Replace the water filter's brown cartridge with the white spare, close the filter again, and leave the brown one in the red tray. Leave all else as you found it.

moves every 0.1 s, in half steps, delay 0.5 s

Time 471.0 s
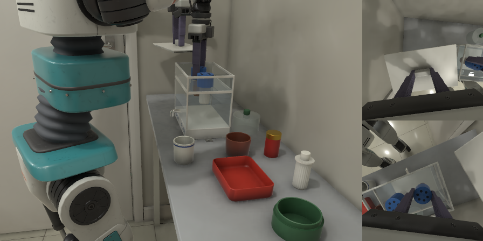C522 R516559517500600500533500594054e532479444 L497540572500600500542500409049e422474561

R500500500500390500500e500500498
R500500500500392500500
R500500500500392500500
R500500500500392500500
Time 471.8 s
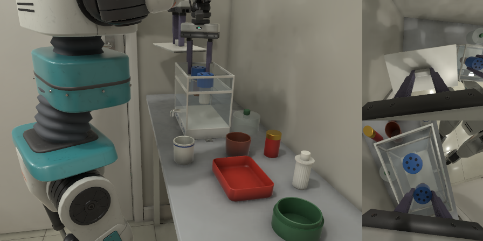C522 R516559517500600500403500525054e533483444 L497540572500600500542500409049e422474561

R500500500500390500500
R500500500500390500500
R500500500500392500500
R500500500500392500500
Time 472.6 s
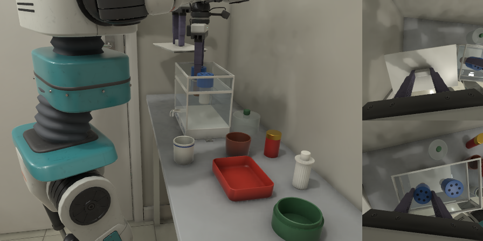C522 R516559517500600500484500401054e534487444 L497540572500600500542500409049e422474561

R500500500500394500500
R500500500500410500500
R500500500500430500500
R500500500500460500500
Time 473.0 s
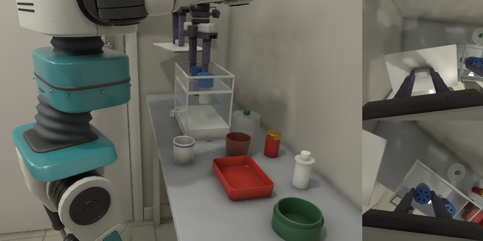C522 R516559517500600500570500429054e534489444 L497540572500600500542500409049e422474561

hold
hold
R500500500500500500515
hold
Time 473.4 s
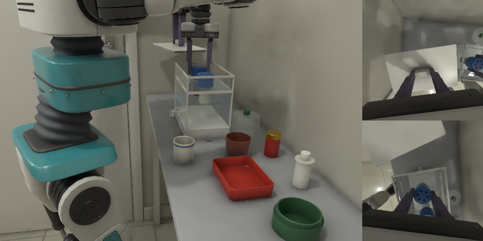C522 R516559517500600500600500493054e534490444 L497540572500600500542500409049e422474561

hold
hold
R500500500500506500500
R500500500500530500500
R500500500500556500500
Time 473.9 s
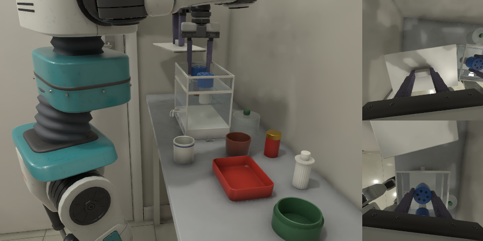C522 R516559517500600500600500505054e534490444 L497540572500600500542500409049e422474561

R500498500500576500500
R498498500500590500500e498488502
R498500500500596500500
R500500498500596500500
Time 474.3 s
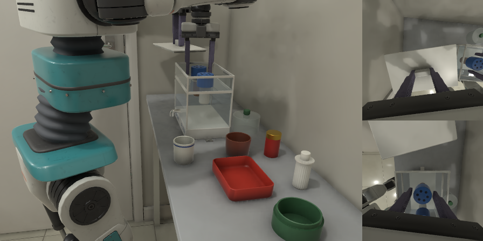C522 R516559517500600500600500500069e534490444 L497540572500600500542500409049e422474561

R500500500500596502500
R500500500500596502500
R500500500500596500500
R500500500500596498500
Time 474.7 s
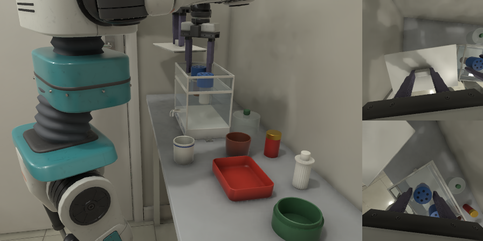C522 R516559517500600500582500443069e534489444 L497540572500600500542500409049e422474561

R500500500500596500500
R500500500500594500500
R500500500500580500500
R498500500500560500460
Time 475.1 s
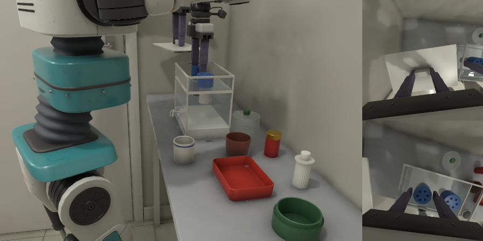C522 R516559517500600500522500403069e534488444 L497540572500600500542500409049e422474561

R500500500500534500460
R500500500500510500460
hold
hold
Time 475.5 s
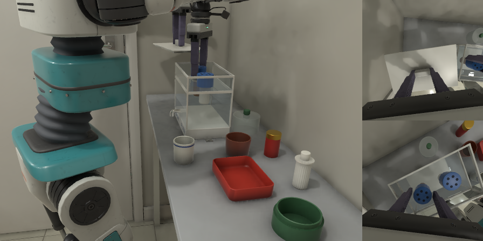C522 R516559517500600500460500408069e534487444 L497540572500600500542500409049e422474561

R500500498500500500460
R500500498500496500490
R500498500500472500490
R500498500500444500490
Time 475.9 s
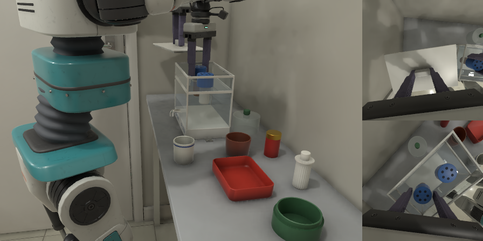C522 R516559517500600500435500424069e533487444 L497540572500600500542500409049e422474561

R500498500500422500500
R500496500500408500500
R500496500500402500500
R500494500500402500500
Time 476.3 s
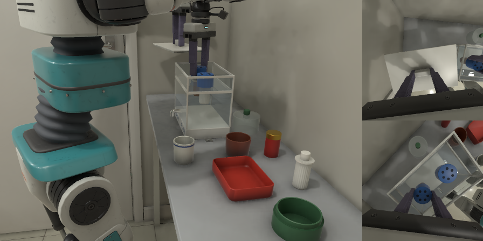C522 R516559517500600500439500421054e534487444 L497540572500600500542500409049e422474561

R500494500500404500500
R500494500500404500500
R500494500500402500500
R500494500500406500500e500496498
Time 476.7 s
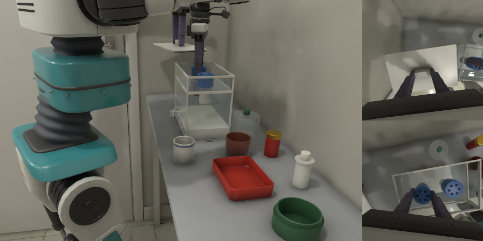C522 R516559517500600500496500400054e534488444 L497540572500600500542500409049e422474561

R500494500500420500500
R500494500500438500500
R500494500500464500500
hold
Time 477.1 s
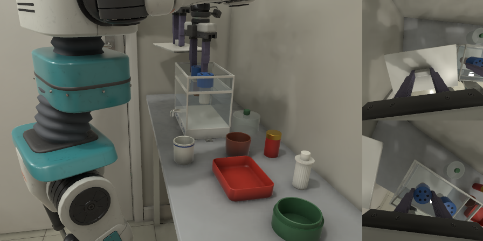C522 R516559517500600500565500424054e534489444 L497540572500600500542500409049e422474561

hold
hold
hold
hold
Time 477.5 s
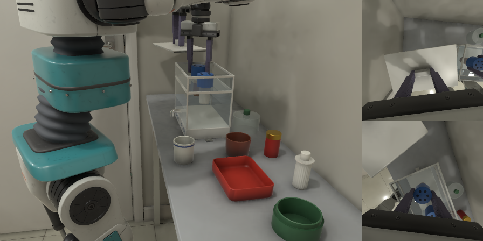C522 R516558517500600500595500468054e534489444 L497540572500600500542500409049e422474561

hold
R498500498
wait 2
R500484500
R500468500
R500454500
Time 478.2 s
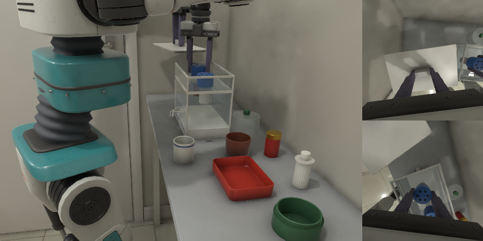C522 R516558517500600500595500470054e534489444 L497540572500600500542500409049e422474561

R499446494
R501448476500496500500
R504458452500492500500
R504478419498488502500
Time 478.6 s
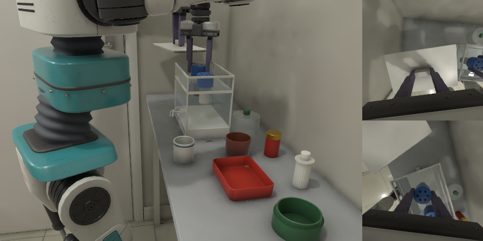C522 R516557517500600500595500470054e534488444 L497540572500600500542500409049e422474561

R506494393498484502500
R508500381498482502500
R507502377498482502500
R506504379498482502500e532500392
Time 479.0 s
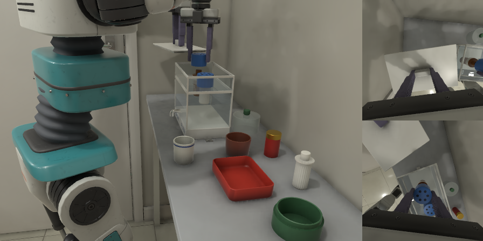C522 R516546515501600500596500471054e535483442 L497540572500600500542500409049e422474561

R506508381498482502500
R505528387498480502500
R504554399498478500500
R504584429498478500500
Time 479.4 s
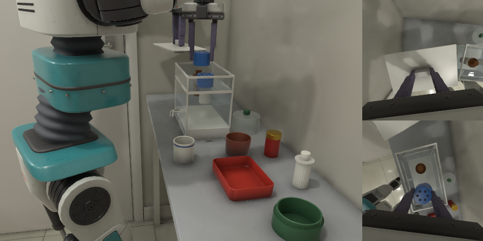C522 R517543497500600501598500481054e545482423 L497540572500600500542500409049e422474561

R502606462498480502500
R500616478498482500500e502552482 Le502500500
R501612484500484500500e500548488 Le500498500
R500600488500488500500e497548495
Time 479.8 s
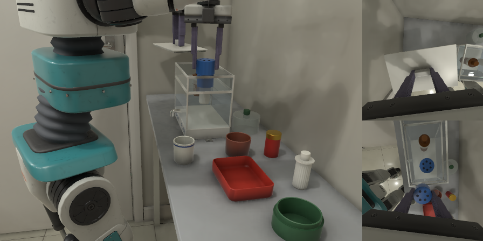C522 R519546467500600501600500497054e551484399 L497540572500600500542500409049e422474561

R501592494e498544500
R500586498502498498500e497536505
R500578500e497534505
R500562500e495534505
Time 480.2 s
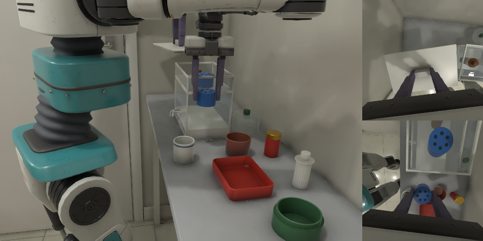C522 R519568456500600499599500512054e552495389 L497540572500600500541500409049e422474561

R500548500500500500500e497524505
R500534500e497516504
R500522500e498512502
R500510500e500504500
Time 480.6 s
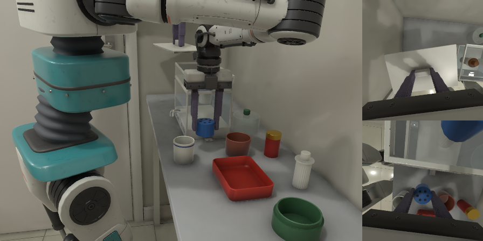C522 R520589455500600499598500518054e551505389 L497540572500600500542500409049e422474561

hold
hold
hold
R500500500
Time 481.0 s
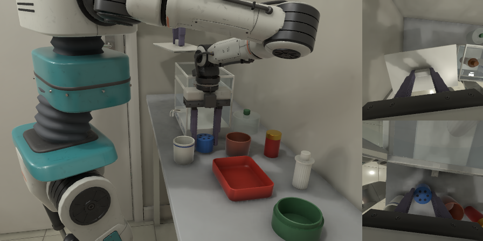C522 R520601455500600499598500518054e551511390 L497540572500600500542500409049e422473561

hold
hold
hold
R500500500500500500516
hold
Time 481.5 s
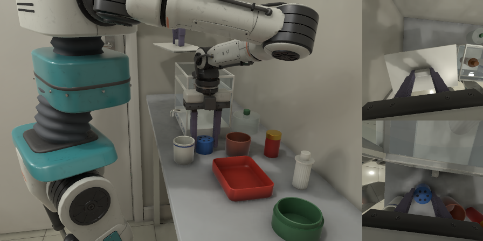C522 R520601455500600500598500518054e551511390 L497540572500600500542500409049e422474561

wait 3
R500488500
R498474498
R498448498
R500424500
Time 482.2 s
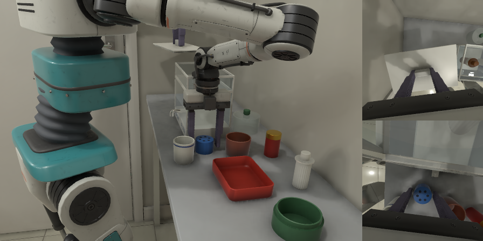C522 R520602455500600500598500518070e551511390 L497540572500600500542500409049e422474561

R500410502500502500500
R500406502500504500500
R502398502500512502500
R501390506498524502500
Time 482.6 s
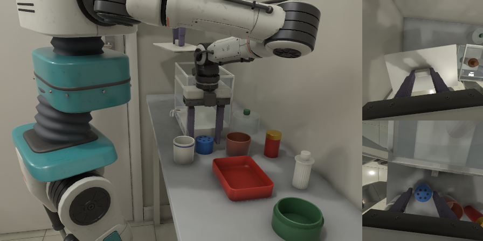C522 R519597454500600500598500518070e551510390 L497540572500600500542500409049e422474561

R497386514498532500500e501442515
R497388524500534500474e497436524
R497412555500536500500e497448556
R496442589498538500500
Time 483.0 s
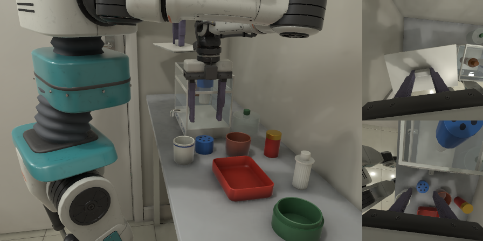C522 R519577455500600500599500515070e552501388 L497540572500600500542500409049e422474561

R494472611498538502500
R492492621502536500500
R494502621502532498500
R494504619502532498500
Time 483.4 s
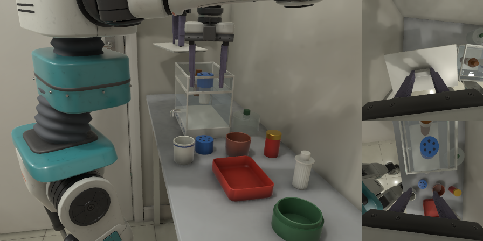C522 R519555458500600500600500495070e551489390 L497540572500600500542500409049e422474561

R494502619502532500500
R497504616502530498500
R496512597502526498500
R497524575502520498500
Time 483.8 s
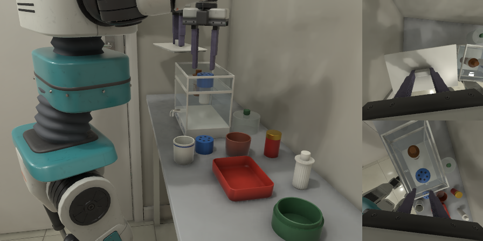C522 R518547484500600499593500464044e549483412 L497540572500600500542500409049e422474561

R501540545502512498500
R503552517
R504546503
R502532500502500498460
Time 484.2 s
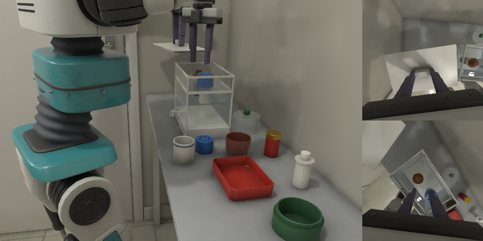C522 R516547509499600498582500443044e539483436 L497540572500600500542500409049e422474561

R500516500502500498460
R500506500502500500460
hold
R500500500500500500477
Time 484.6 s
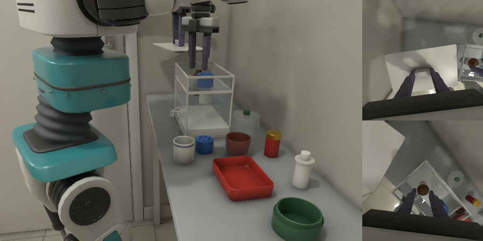C522 R516556517500600499578500437044e533488445 L497540572500600500541500409049e422474561

hold
hold
hold
R500490500
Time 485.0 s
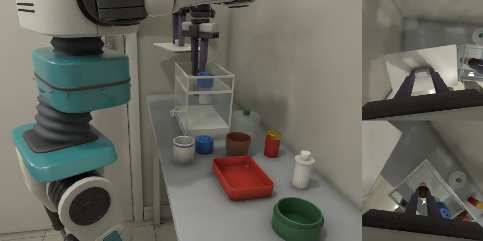C522 R516559517500600500578500437021e534490444 L497540572500600500542500409049e422474561

R500480500
R500466500
R500450500
R500436500
R500414500
R498408500
R498414500
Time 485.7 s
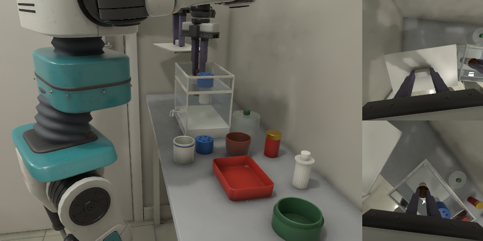C522 R516558517500600499578500437020e534490444 L497540572500600500542500409049e422474561

R498420500
R499424496
R505450476e506476481
R512464453498502500500e523478460
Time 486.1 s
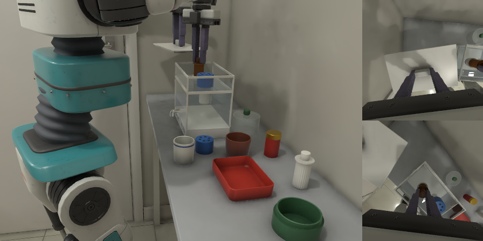C522 R516546517499600500578500437020e533485444 L497540572500600500542500409049e422474561

R518478422500506500500e545488432
R523494397498506502500e558502406
R526500385498506502500e554502397
R526502383498506502500e546506393
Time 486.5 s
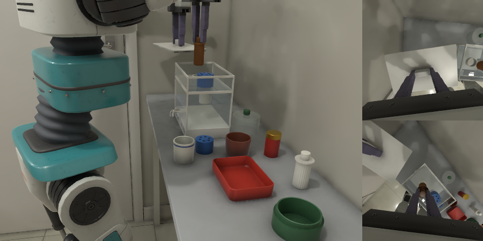C522 R516529516500600501578500437020e531476444 L497540572500600500541500409049e422474561

R524504380498508502500e539514390
R524510380496508501500e529516390
R526524385496506501500e520522390
R524538391498506502500e513528388
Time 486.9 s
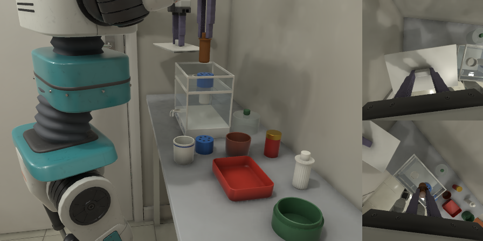C522 R520525498500600501575500434020e540473430 L497540572500600500542500409049e422474561

R523556399498508500500e506540391
R520568402498508500500e496546397
R519572406498506502500e486542397
R518574410498506502500e478542398
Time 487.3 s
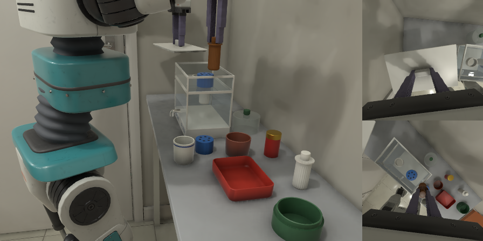C522 R526526472500600501572500430020e548475405 L497540572500600500542500409049e422474561

R518574410498506500500e468538397
R520574410498506500500e458534397
R520572412500508500500e448534404
R518570414500508500500e442528413
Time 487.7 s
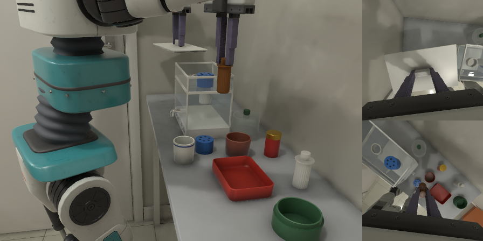C522 R531539450500600501568500427020e550484380 L497540572500600500542500409049e422474561

R516560424498506500500e445516430
R512548439498504500500
R508532459
R505518475
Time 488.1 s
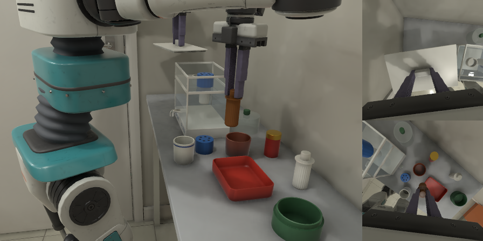C522 R535554432500600500565500424020e542492357 L497540572500600500542500409049e422474561

R504508489
R500502498500502500500
hold
hold
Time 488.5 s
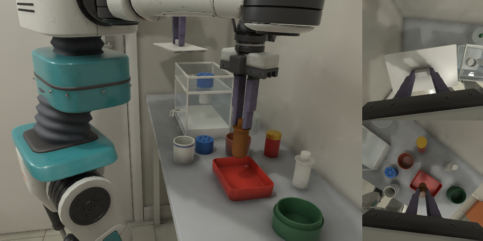C522 R538568414500600500561500421020e530497341 L497540572500600500542500409049e422474561

R500510500
R500524500
R500538500
R500548500
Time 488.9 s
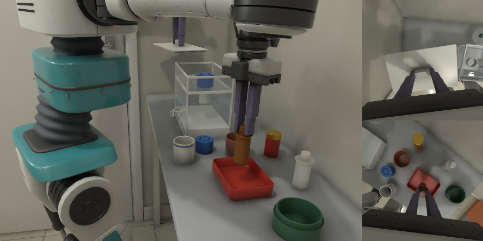C522 R539570412500600500560500420020e528497338 L497540572500600500542500409049e422474561

R500544500
R500532500
R500522500
R500516500
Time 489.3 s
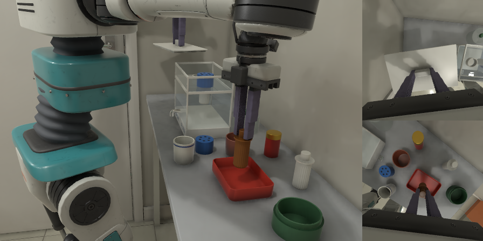C522 R539574412500600500560500420020e528497338 L497540572500600500542500409049e422474561

R500508500
hold
hold
R500488500
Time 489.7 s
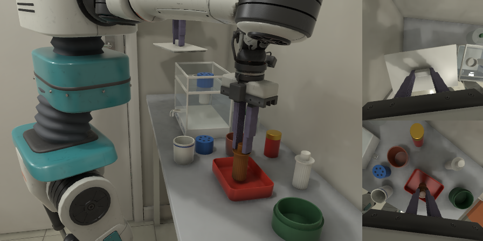C522 R539583412500600500560500420020e529498340 L497540572500600500542500409049e422474561

hold
R500494500
hold
R500512500500500500530
hold
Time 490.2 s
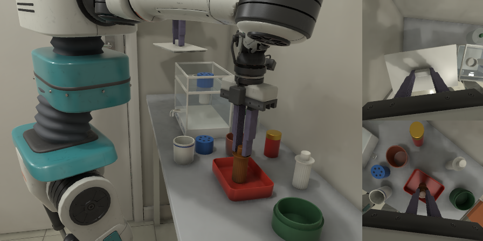C522 R539584412500600500560500420020e529499340 L497540572500600500542500409049e422474561

R500504500
hold
hold
R500492500
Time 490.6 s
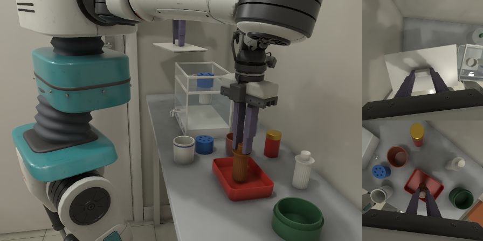C522 R539582412500600500560500420020e529498340 L497540572500600500542500409049e422474561

R500480500500500500504
R519466498
R544458495500502500500
R573464492500504500500
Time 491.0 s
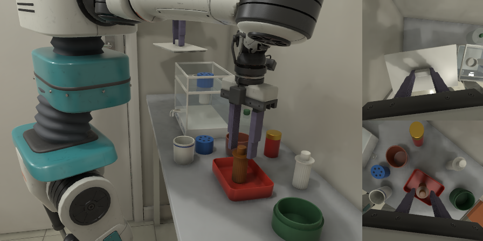C522 R539584412500600500560500420050e529499340 L497540572500600500542500409049e422474561

R596480491500504500500
R606488489500504500500
R606490489500504500500
R589498492498504498500
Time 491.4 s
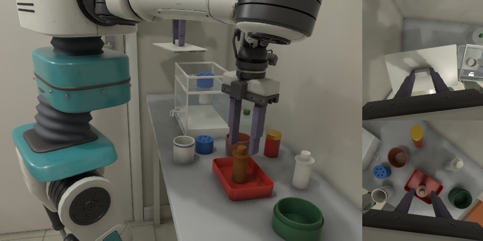C522 R541580412500600500560500420054e529498339 L497540572500600500542500409049e422474561

R571508494498504498500
R544516495
R519520498
R504514499
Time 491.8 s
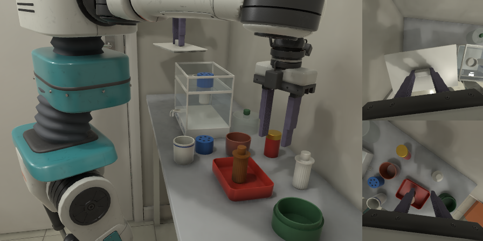C522 R560574410499600500558501419054e531498342 L497540572500600500542500409049e422474561

hold
hold
hold
hold
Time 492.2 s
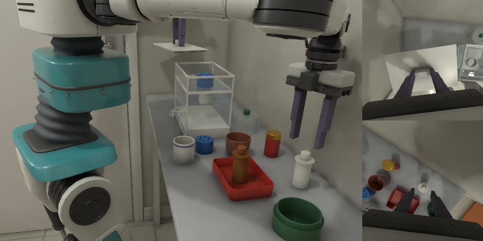C522 R576575409499600500556500417054e535498347 L497540572500600500542500409049e422474561

R500510500
R498518500
R498526500
R498532500
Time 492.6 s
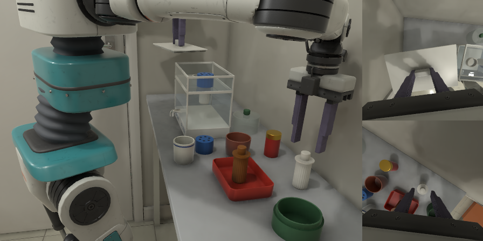C522 R576577409500600500556500417054e535499347 L497540572500600500542500409049e422474561

R500526500
R500516500
R500508500
hold
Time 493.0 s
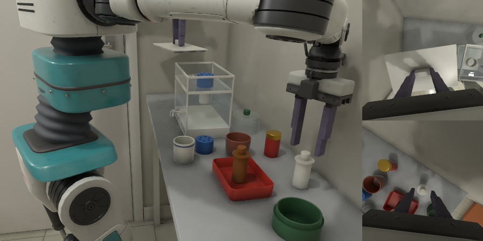C522 R576580409500600500556500417054e536499347 L497540572500600500542500409049e422474561

hold
R500500500500500498460
R500500500500500498460
R500500500500500500460
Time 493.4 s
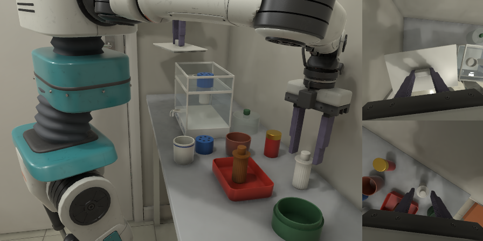C522 R576584409500600500556500417054e536500348 L497540572500600500542500409049e422474561

hold
hold
R500498500500500500460
hold
hold
